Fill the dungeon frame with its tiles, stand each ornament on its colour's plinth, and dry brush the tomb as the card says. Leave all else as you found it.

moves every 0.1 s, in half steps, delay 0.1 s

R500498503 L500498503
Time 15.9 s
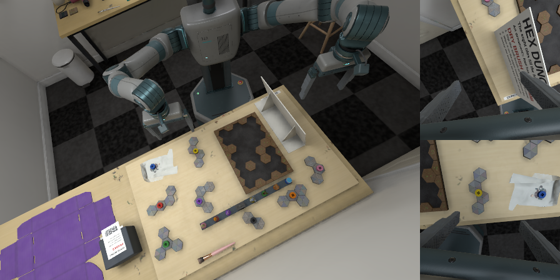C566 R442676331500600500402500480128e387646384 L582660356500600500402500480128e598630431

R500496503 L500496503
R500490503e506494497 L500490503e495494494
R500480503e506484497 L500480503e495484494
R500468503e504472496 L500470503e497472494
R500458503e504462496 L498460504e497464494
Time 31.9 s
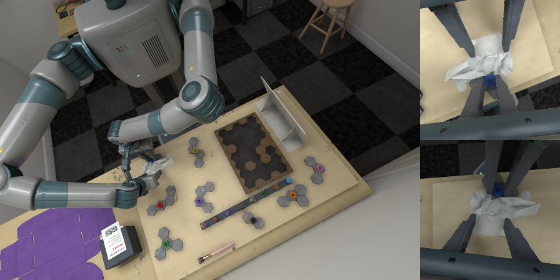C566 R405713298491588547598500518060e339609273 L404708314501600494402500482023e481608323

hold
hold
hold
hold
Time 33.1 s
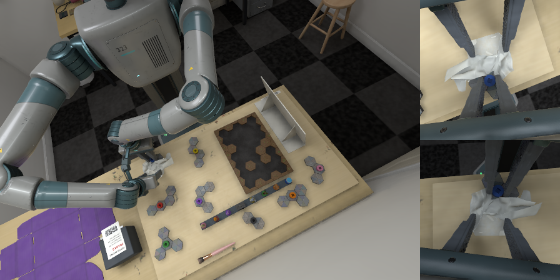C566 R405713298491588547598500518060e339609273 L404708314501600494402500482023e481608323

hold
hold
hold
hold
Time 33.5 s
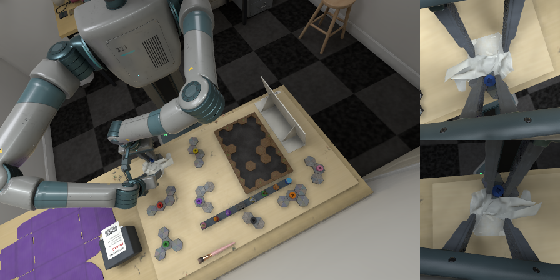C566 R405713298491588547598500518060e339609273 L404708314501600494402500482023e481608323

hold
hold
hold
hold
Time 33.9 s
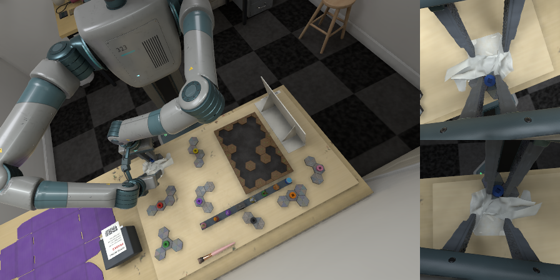C566 R405713298491588547598500518060e339609273 L404708314501600494402500482023e481608323

hold
hold
hold
hold
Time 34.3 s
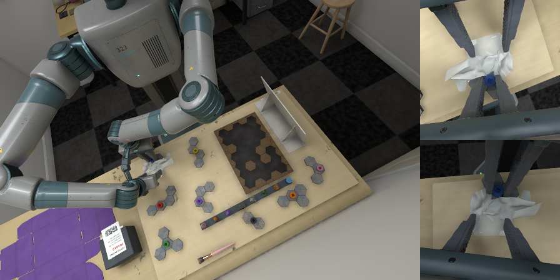C566 R405713298491588547598500518060e339609273 L404708314501600494402500482023e481608323

hold
hold
hold
hold
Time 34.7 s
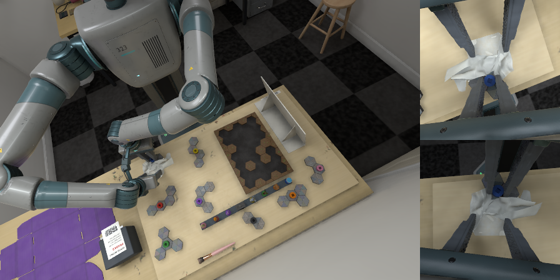C566 R405713298491588547598500518060e339609273 L404708314501600494402500482023e481608323

L501498516
L499496525
L499496537
L499496542
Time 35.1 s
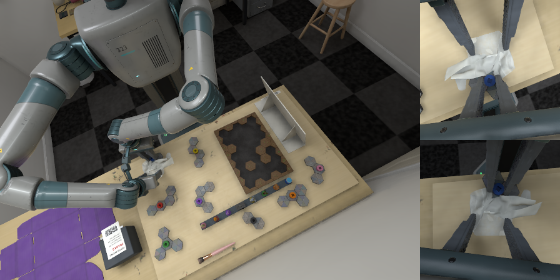C566 R405713298491588547598500518060e339609273 L404708316501600494402500482023e481608323

L499496545
L498494548
L498490551
L498488548
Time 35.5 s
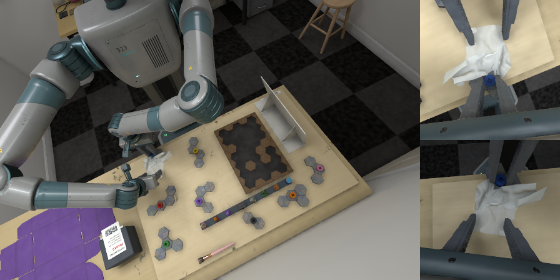C566 R405713298491588547598500518060e339609273 L403708321501600493402500482023e481608323

L499488545
L499488534
L499492520
hold
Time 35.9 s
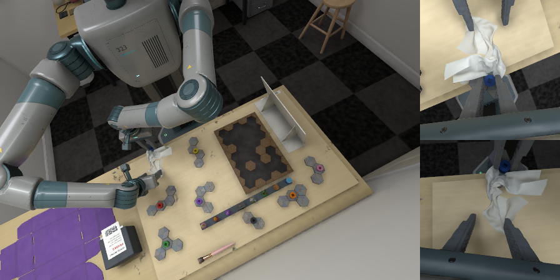C566 R405713298492588547598499519060e339609273 L403706328501600495402500483023e480607323

L501498504
hold
hold
L500500489
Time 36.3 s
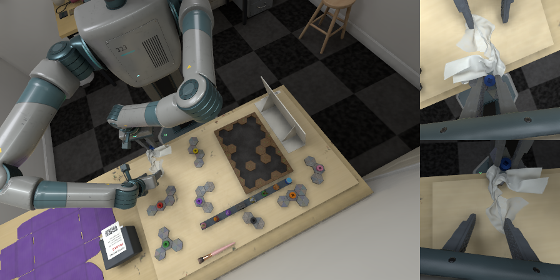C566 R405713298492588547598499519060e339609273 L403706329501600495402500483023e480606323

L502500476
L504502463
L503502459e506498500
L503502456
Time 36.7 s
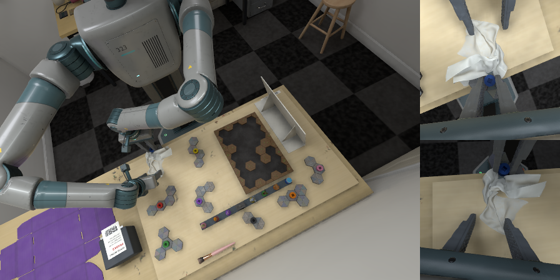C566 R405713298492588547598499519060e339609273 L403706325501600495402500483023e481607323

L503500456
L503500462
L504500466
L502500479
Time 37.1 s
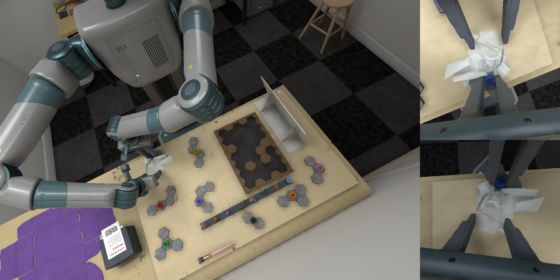C566 R405713298492588547598499519060e339609273 L404707317501600495402500483023e481607323

L502500490
hold
hold
hold
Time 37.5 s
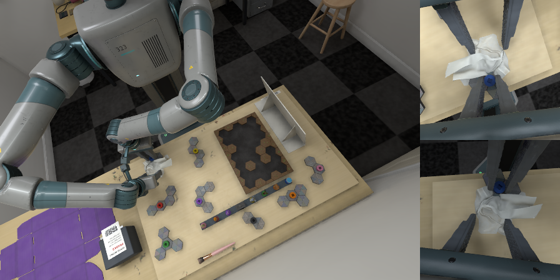C566 R405713298492588547598499519060e339609273 L404707315501600495402500483023e481607323

hold
L501502513
L499506523
L499512525
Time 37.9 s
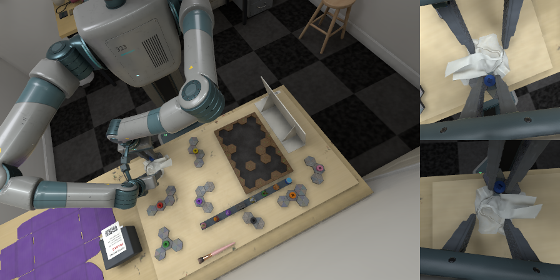C566 R405713298492588547598499519060e339609273 L404707316501600495402500483023e481607323

L499516520
L500518511
L500518506500500500514
L501514504500500500513
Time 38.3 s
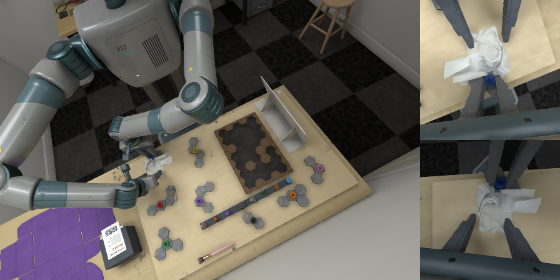C566 R405713298492588547598499519060e339609273 L403710319501600495401500483023e481609323

L501508501
hold
hold
hold
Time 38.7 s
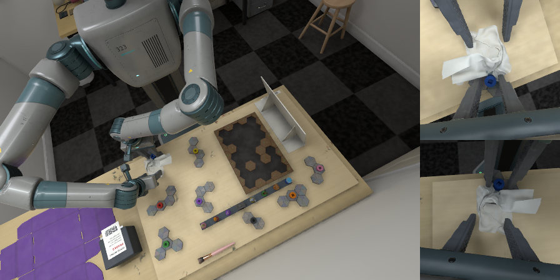C566 R405713298492588547598499519060e339609273 L403711319501600495401500483036e480610323

hold
hold
hold
L503500503500516500500
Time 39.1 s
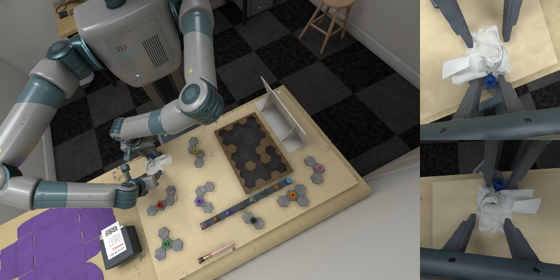C566 R405713298492588547598499519060e339609273 L403711319501600495402500483036e481610323

L503500503500536500500
L501500504500560500500e506492500
L501500504500572500500
L501500504500568500500
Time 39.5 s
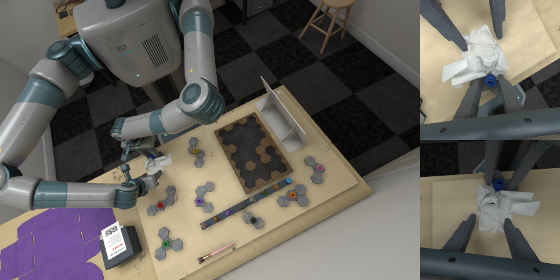C566 R405713298492588547598499519060e339609273 L404711319500600495400500505036e481610323

L501502504500552500490
L500500503500530500464
hold
hold
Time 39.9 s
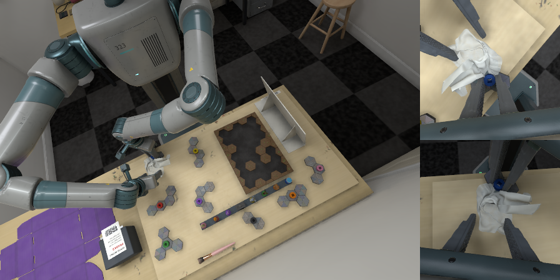C566 R405713298492588547598499519060e339608273 L404712319498600495406500533023e482609323

L500498503
L501496510
L501492518
L501490527
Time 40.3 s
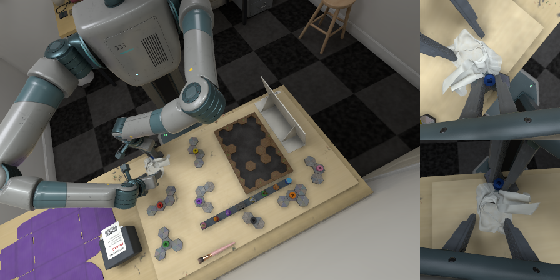C566 R405713298492588547598499519060e339608273 L403712320498600495406500534023e482609323

L499490531
L499490534
L499492537
L499492537
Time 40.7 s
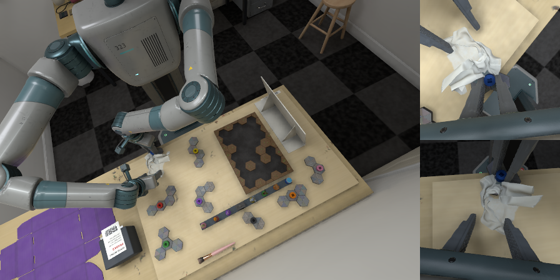C566 R405713298492588547598499519060e339608273 L403710325498600495406500534023e481608323

L499492537e494488500
L499492534e494488500
L499492531e497492500
hold
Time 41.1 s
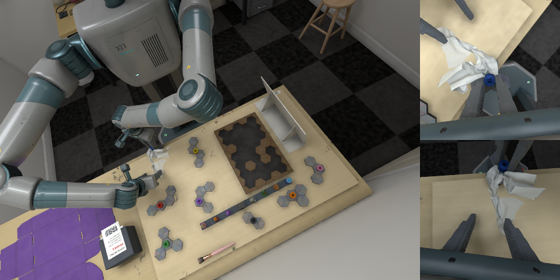C566 R405713298492588547598499519060e339608273 L403709331498600495406500534023e480606323

hold
hold
hold
hold
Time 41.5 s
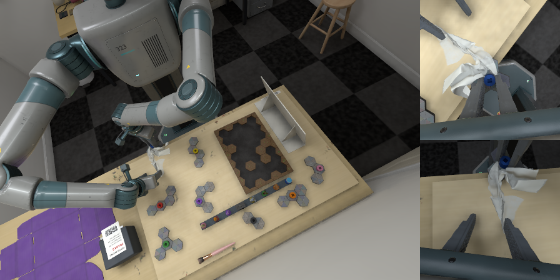C566 R405713298492588547598499519060e339609273 L403709332498600495406500534023e480606323

hold
L500500503
hold
hold
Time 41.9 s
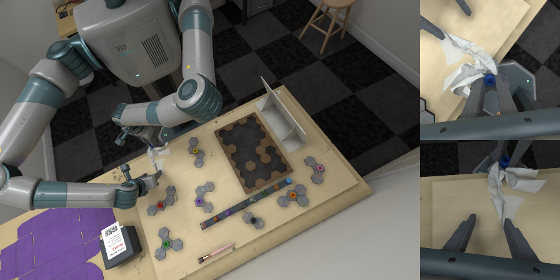C566 R405713298492588547598499519060e339609273 L403709332498600495406500534023e480606323

hold
hold
R499504501 L500500500
R499492501 L502500490
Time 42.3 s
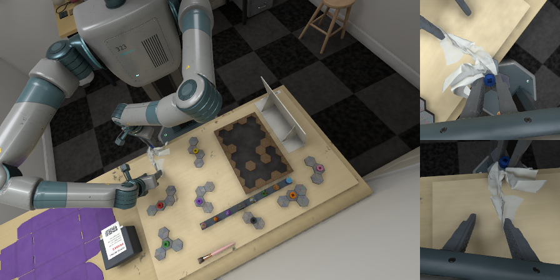C566 R405713298492588547598499519060e339609273 L403709332498600495406500534023e480606323

R500476503 L502500482
R501460504 L504500472
R507450510499502501500 L502500470
R516458520496504501500 L504500469
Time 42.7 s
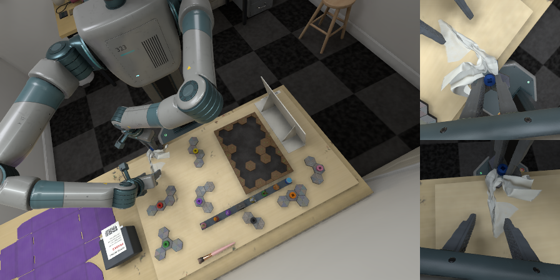C566 R405709298491588546598500519060e338607273 L403709329498600496406500534023e480607323

R526472533496508501480 L504500469
R533486541494510500500e521484496 L504500469
R535492544494510500500 L502500473
R531494539494510500500 L501500483
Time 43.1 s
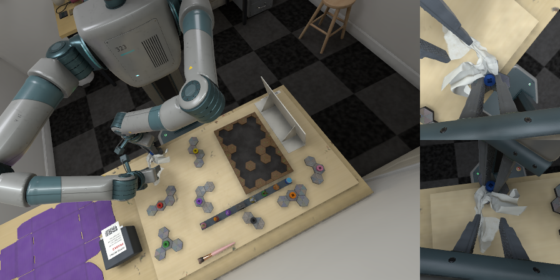C566 R409705303493589544599501514040e339603273 L403709323498600495406500534023e481607323

R524494535496508498500
R516494523
hold
hold
